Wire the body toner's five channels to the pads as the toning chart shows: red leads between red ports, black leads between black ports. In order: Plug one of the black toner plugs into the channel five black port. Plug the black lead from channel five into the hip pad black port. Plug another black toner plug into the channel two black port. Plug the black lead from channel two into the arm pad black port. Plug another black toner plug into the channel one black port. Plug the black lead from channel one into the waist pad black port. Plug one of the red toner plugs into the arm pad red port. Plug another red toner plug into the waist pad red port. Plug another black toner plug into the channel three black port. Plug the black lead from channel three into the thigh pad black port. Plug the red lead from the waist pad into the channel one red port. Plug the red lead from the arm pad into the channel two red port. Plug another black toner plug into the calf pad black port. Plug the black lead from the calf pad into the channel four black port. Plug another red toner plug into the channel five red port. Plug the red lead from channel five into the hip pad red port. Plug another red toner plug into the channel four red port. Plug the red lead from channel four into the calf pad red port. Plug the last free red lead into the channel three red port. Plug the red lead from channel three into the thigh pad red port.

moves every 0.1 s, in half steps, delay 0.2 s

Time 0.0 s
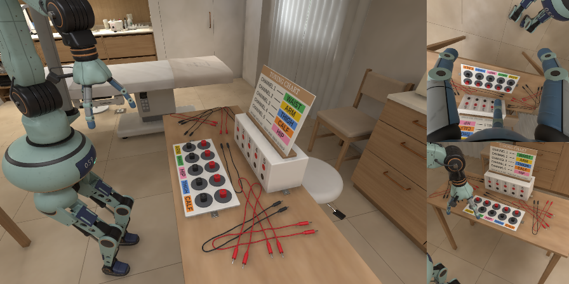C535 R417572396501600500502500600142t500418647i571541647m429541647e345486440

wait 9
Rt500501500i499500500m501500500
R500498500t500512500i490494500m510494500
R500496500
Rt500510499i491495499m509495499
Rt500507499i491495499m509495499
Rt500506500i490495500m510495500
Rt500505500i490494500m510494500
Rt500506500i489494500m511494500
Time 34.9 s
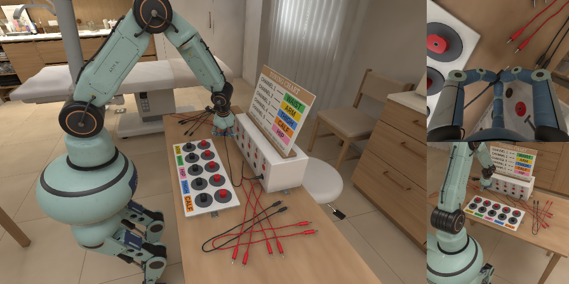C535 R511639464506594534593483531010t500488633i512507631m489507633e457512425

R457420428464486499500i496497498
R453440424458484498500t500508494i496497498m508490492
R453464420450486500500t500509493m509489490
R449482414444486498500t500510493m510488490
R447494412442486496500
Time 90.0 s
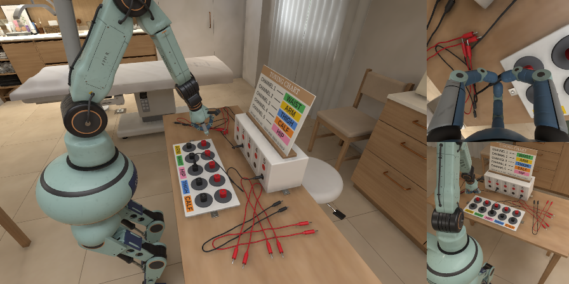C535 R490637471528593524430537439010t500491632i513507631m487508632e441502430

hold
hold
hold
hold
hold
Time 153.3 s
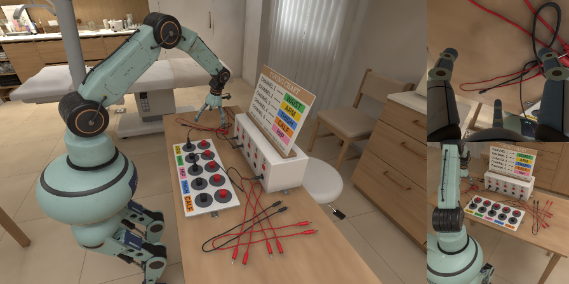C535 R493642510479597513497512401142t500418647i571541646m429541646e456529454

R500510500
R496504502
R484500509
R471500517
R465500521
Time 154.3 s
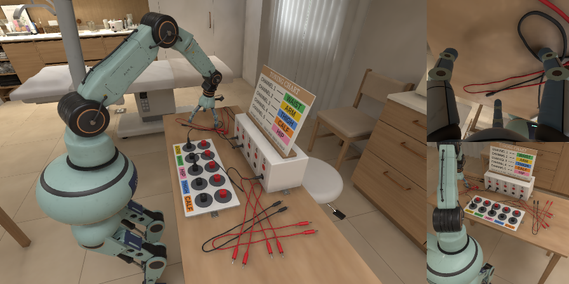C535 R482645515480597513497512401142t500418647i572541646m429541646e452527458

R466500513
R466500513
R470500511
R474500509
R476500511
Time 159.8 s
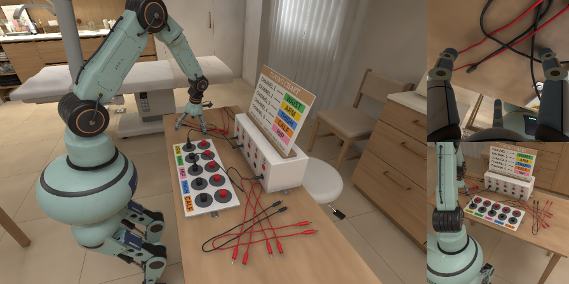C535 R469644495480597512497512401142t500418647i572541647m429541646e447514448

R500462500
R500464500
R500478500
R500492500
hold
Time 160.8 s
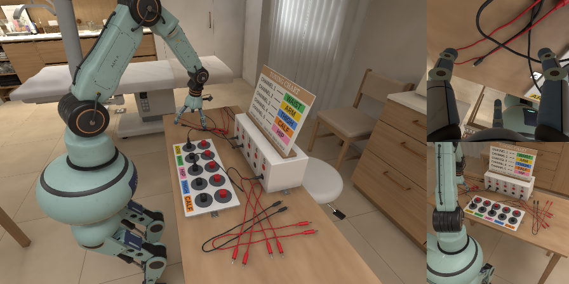C535 R469638495479597512497512401142t500418647i571541647m429541646e444510445

R496530502
R496526500
R500518498
R512508496
R522504493
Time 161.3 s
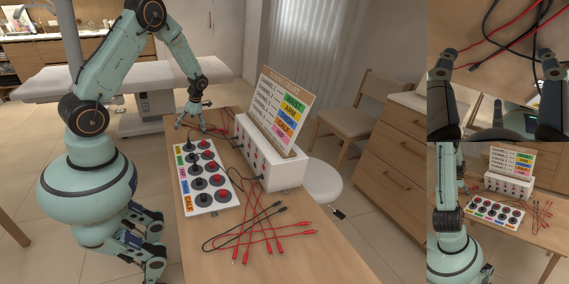C535 R469644495480597512497512401142t500418647i571541647m429541646e447514448

R530502491
R534500491
R538498491
R542498492
R544494496
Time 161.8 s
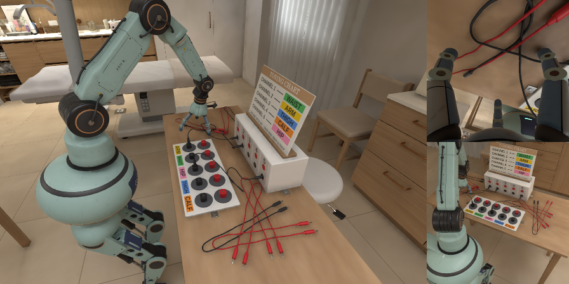C535 R478644493479597512497512401142t500418647i571541647m429541646e450516446

R542486498
R534474505
R526464511
R521460517
R515466519
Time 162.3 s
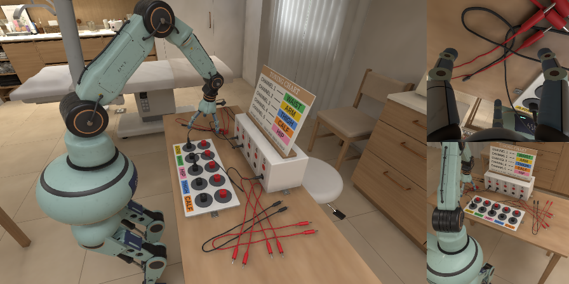C535 R487639493480597512497512401142t500418647i571541647m429541646e453517445

R510480512
hold
hold
hold
hold
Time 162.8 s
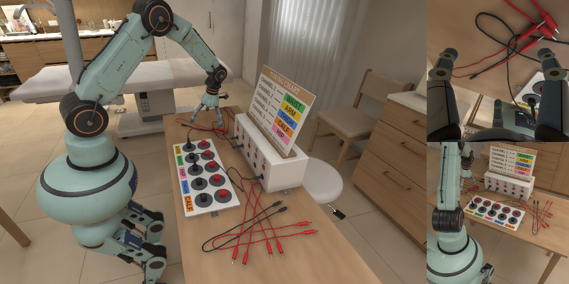C535 R489634496480597512497512401142t500418647i571541647m429541646e452517445

hold
R471496519
R441492538
R430490545
R432490546
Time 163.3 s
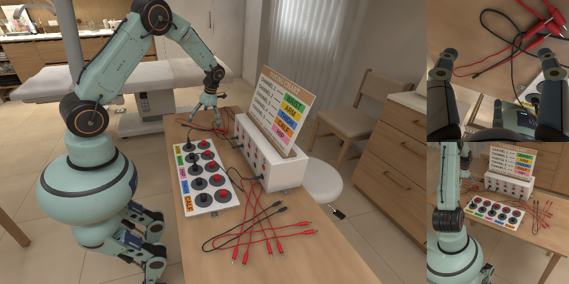C535 R483633500480597512497512401142t500418647i571541647m429541646e449515446

R432490544
R432492544
R428500545
R424508549
R424514551
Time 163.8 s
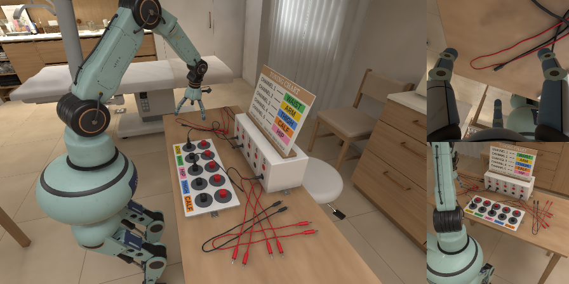C535 R464632513480597512497512401142t500418647i571541647m429541646e440512452

R424514549
R424514549
R424514549
R422514551
R430514547
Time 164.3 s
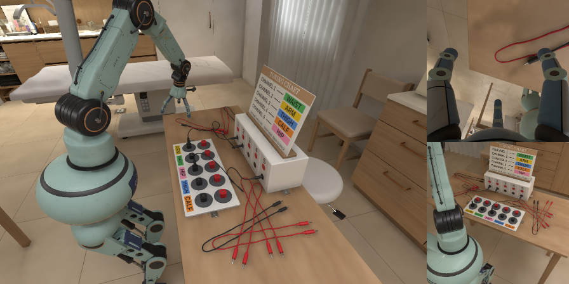C535 R443635527480597512497512401142t500418647i571541647m429541646e432514461

R457508528
hold
R500500500
R502500500500500500500
hold
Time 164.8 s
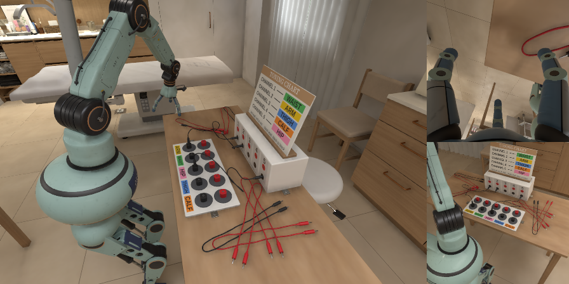C535 R433637534479597512497512401142t500418647i571541647m429541646e428516465

hold
hold
hold
hold
hold
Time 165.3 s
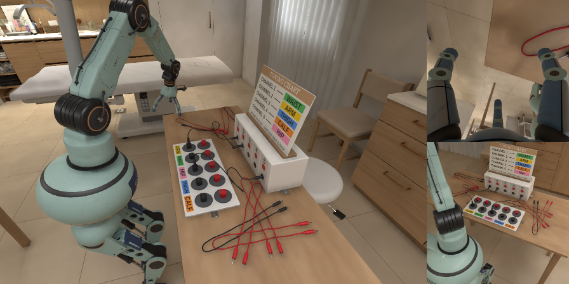C535 R433637534480597512497512401142t500418647i571541647m429541646e428516466

hold
R496516502
R494530504
R494530504
R496524502
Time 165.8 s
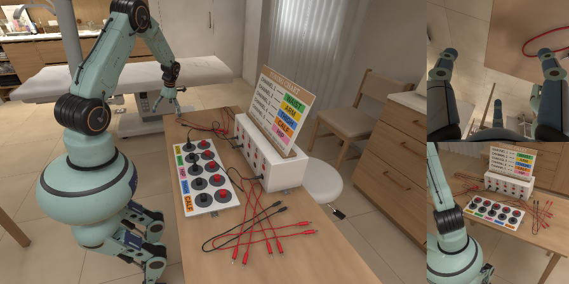C535 R432641534479597512497512401142t500418647i571541647m429541646e428518467

R496516502
R494510504
R484506509
R473502517
R469500521
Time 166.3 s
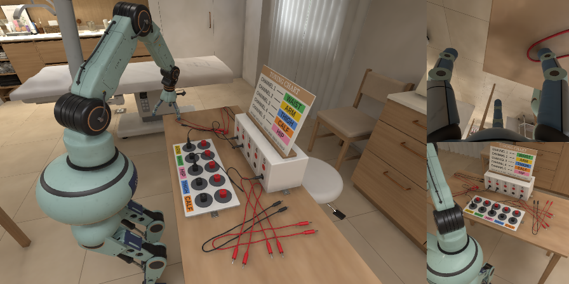C535 R430645535479597512497512401142t500418647i571541647m429541646e428521470

R469500521
R467500521
R467500523
R467500523
R467500521
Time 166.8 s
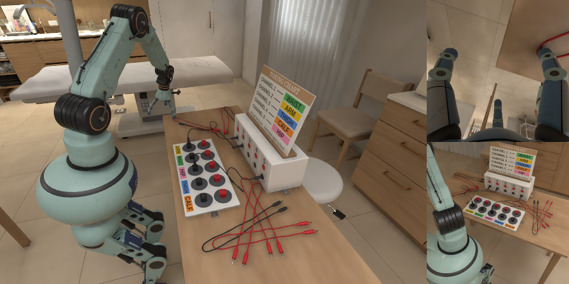C535 R421645541480597512497512401142t500418647i571541647m429541646e423522473

R467500521
R467500521
R467500521
R467500521
R469500521
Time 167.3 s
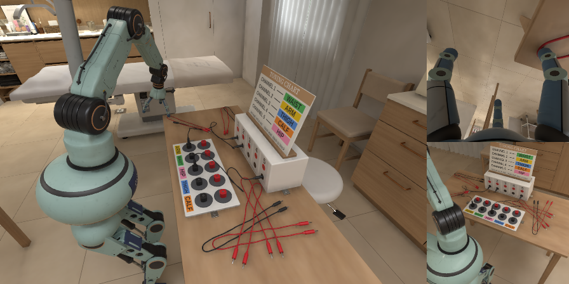C535 R412645547480597512497512401142t500418647i571541647m429541646e418524477

R471500519
R488500510
R506498496
R514490491
R518480489
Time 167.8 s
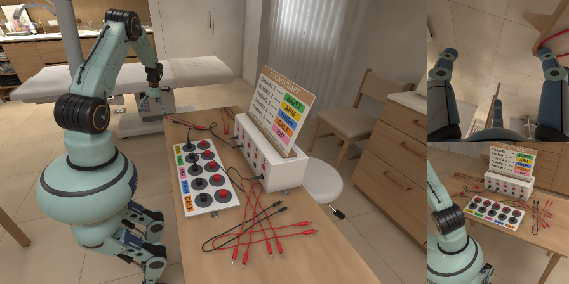C535 R407645550480597512497512401142t500418647i571541647m429541646e416526478

R535468483
R551462476
R557466472
R555474472
R555478472
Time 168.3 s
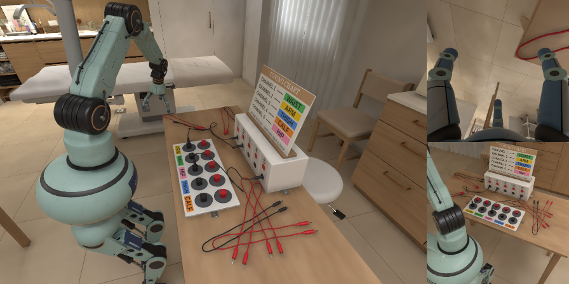C535 R418636545479597513497512401142t500418647i571541647m429541646e420519472

R555478472
R559482470
R563486470
R565490470
R567490470
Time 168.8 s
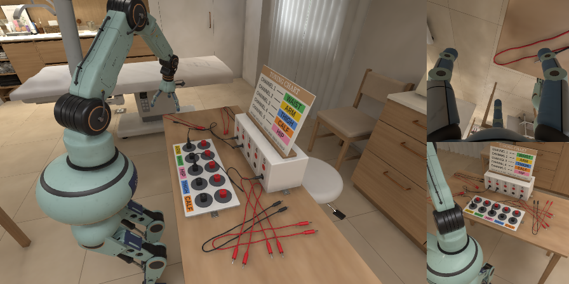C535 R436631536479597513497512401142t500418647i571541647m429541646e427515465

R565494468
R565498470
R565500470
R565500470
R563500472
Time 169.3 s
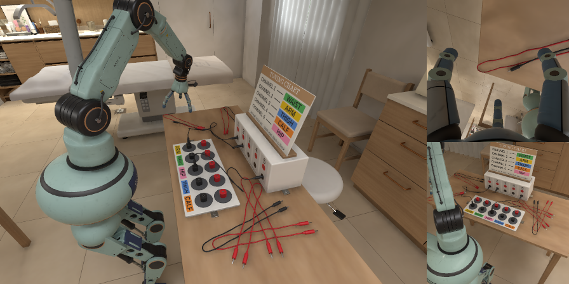C535 R452630528479597512497512401142t500418647i571541647m429541646e435515459

R561500472
R559500474
R555500476
R535500485
hold
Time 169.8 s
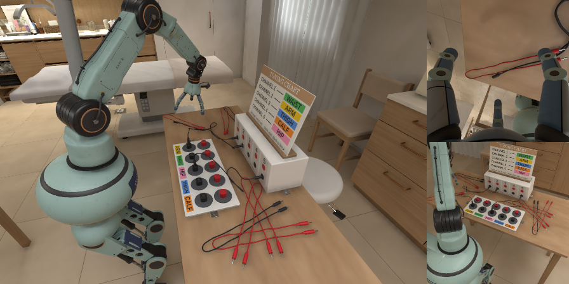C535 R470630520479597512497512401142t500418647i571541647m429541646e442517456

hold
hold
R500500500
hold
R520502495
R559508484
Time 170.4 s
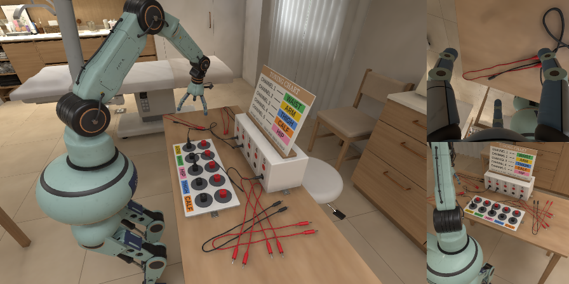C535 R470630520480597512497512401142t500418647i571541647m429541646e443517455

R585512477
R591512473
R593510473
R591512475
R571510481
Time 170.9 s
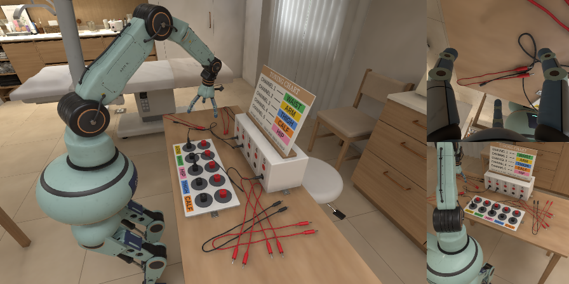C535 R489632514479597512497512401142t500418647i571541647m429541646e453525454

R532504491
hold
R498500500
hold
R496506494
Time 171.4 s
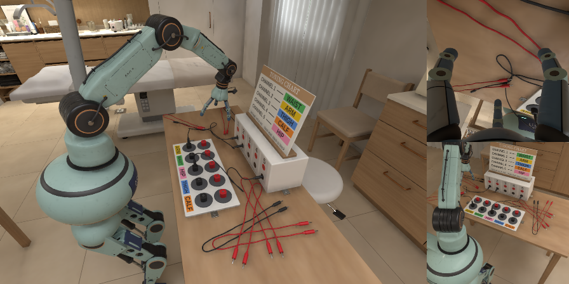C535 R501633511480597512497512401142t500418647i571541647m429541646e457529453

R487516483
R483524477
R489528482
R494530490
R498530496
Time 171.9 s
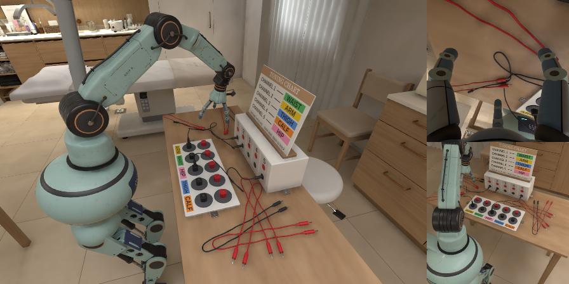C535 R498638507480597512497512401142t500418647i571541647m429541646e457528452

R500528500
R500522500
R500512500
R500506500
R496504494
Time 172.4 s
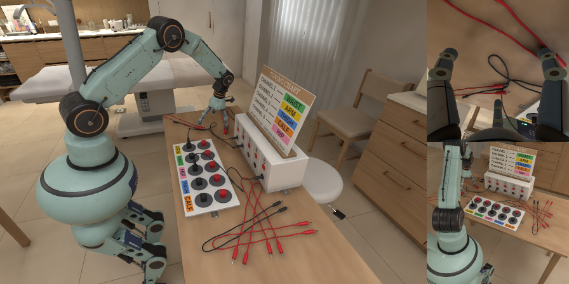C535 R498644507480597512497512401142t500418647i571541647m429541646e459531453

R491502484
R483500479
R477498481
R482496487
R494494496
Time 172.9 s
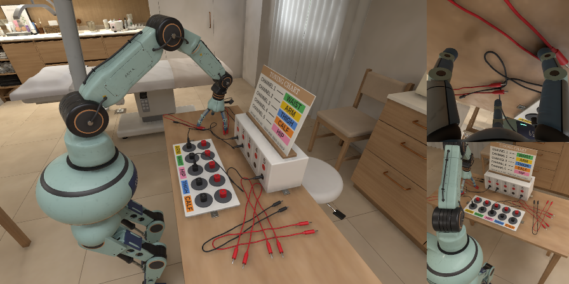C535 R494645503480597512497512401142t500418647i571541647m429541646e458528451

R502484502
R502470502
R500460500
R500458500
R500468500
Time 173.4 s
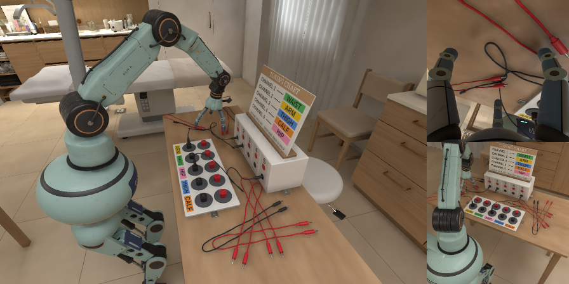C535 R494640503480597512497512401142t500418647i571541647m429541646e456524450

hold
hold
hold
R500500500
R490496506
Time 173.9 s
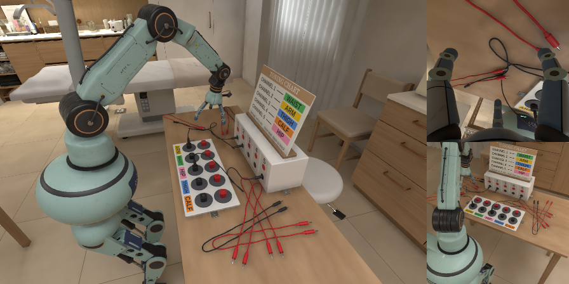C535 R494635503480597512497512401142t500418647i571541647m429541646e454522449

R471488515
R459484521
R453482524
R447488528
R435498536
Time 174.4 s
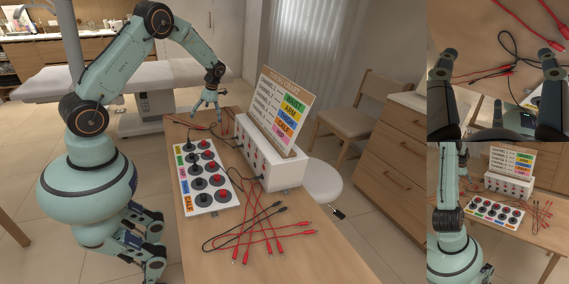C535 R486632507480597512497512401142t500418647i571541647m429541646e450518450

R426502541
R422504543
R420504543
R424502543
R422504543
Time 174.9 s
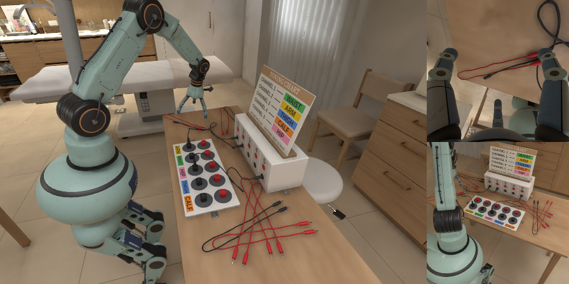C535 R466632518480597512497512401142t500418647i571541647m429541646e441515455

R422504543
R424504543
R422504543
R422504543
R422504543
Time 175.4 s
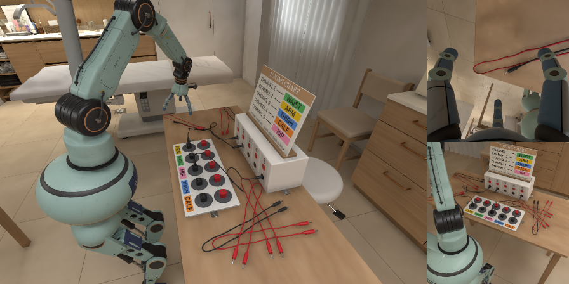C535 R442633532480597512497511401142t500418647i571541647m429541646e432515462

R441502534
R475500515
R496500502
hold
hold
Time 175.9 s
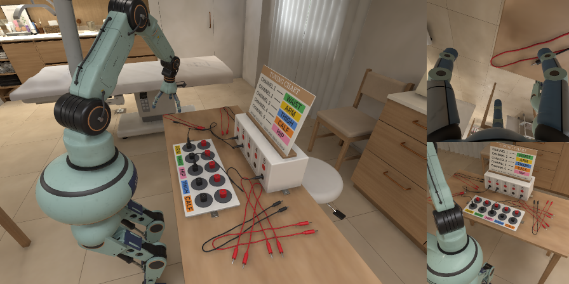C535 R432633537480597512497512401142t500418647i571541647m429541646e427516466

R492512488
R489526476
R491528476
R493526482
R496528490
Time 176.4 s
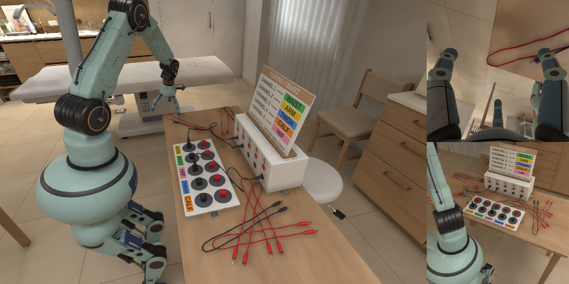C535 R431638533479597512497512401142t500418647i571541647m429541646e427516466

R500528498
R500518500
R500508500
hold
R498502498
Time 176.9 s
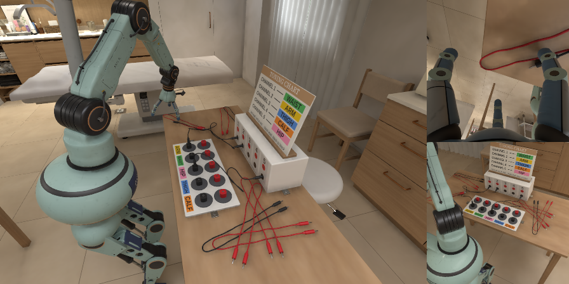C535 R430643532480597512497512401142t500418647i571541647m429541646e428519468

R494502488
R491502476
R491500472
R489498472
R489500470
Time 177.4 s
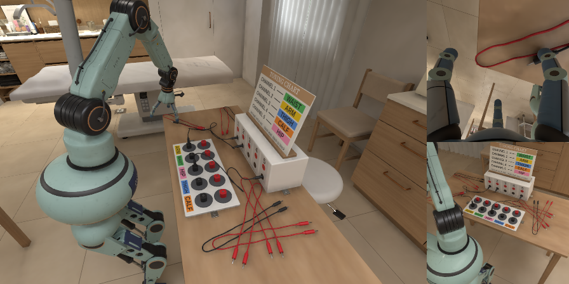C535 R429644528480597512497512401142t500418647i571541647m429541646e428517466

R491500474
R495496486
R500490500
R500478502
R500466500
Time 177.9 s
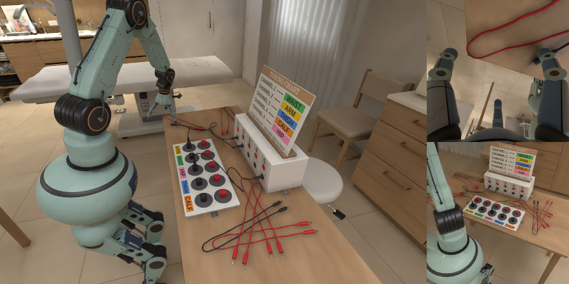C535 R427643523480597512497512401142t500418647i571541647m429541646e427514463

R500462500
R500466500
R500478500
hold
hold
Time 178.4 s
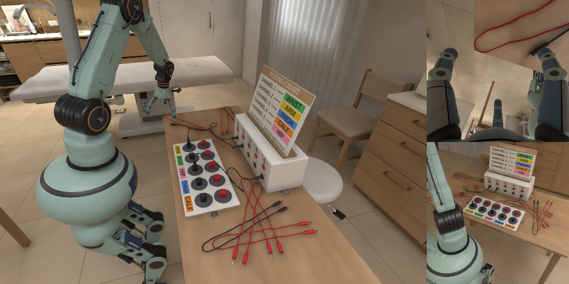C535 R427634523480597512497512401142t500418647i571541647m429541646e425509459

hold
hold
hold
hold
hold
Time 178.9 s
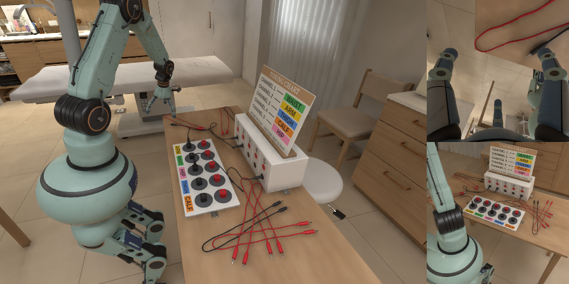C535 R427634523480597512497512401142t500418647i571541647m429541646e425509459

hold
hold
hold
hold
hold
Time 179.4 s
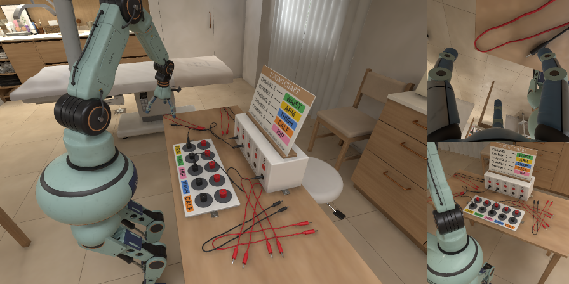C535 R427634523480597512497512401142t500418647i571541647m429541646e425509459

hold
hold
R506500500506476498500
R514500499512452494500t500506500i495497500m506497500
R518500497514444495500t500512500i490494500m511494500
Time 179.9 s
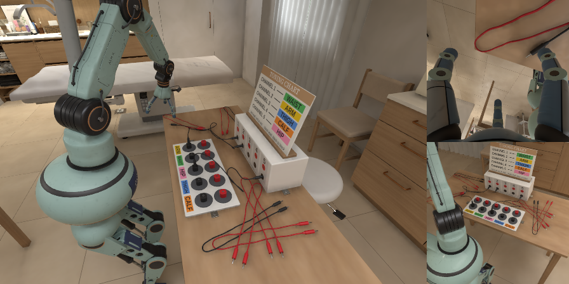C535 R428634523479597513510515402142t500418647i571541647m429541646e425509459

R516500495514444495500t500511500i491495499m510494500
R514500497514444495500t500509500i492495499m510494500
R516500497514444495500t500506500i491495500m510494500
R516502495514444495500t500505500i490494500m510494500
R516500495514444493500t500505500i490494500m510494500
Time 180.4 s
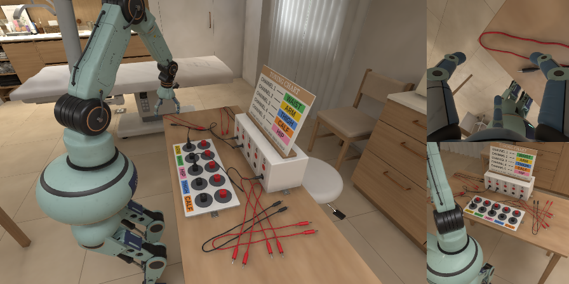C535 R432634522478596514559525423112t500434647i555532647m446531647e428509458

R516500497514444493500t500507500i490494500m510494500
R516500497514444495500t500508500i490494500m510494500
R516500495514442495500t500508499i490494499m510494497
R516500495516442495500t500508500i490494495m510494493
R514502495516446495500t500509500i489494491m510494490
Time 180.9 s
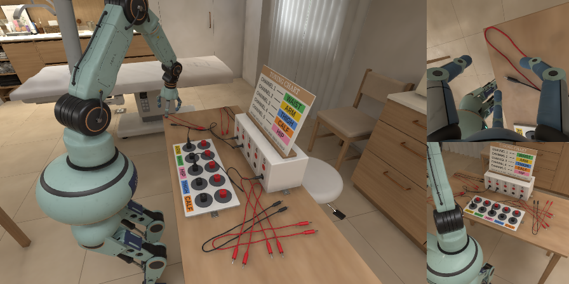C535 R436634521476596515589527464084t500444647i542524647m460523646e430510457

R514502495514446495500t500509500i488494487m511494489
R514500495514444495500t500511495i490495491m510494493
R516500495516442495500t500512490i491495495m509495496
R516502495516444495500t500512488i492495499m508495499
R514502495516444493500t500512490i495497499m505497499
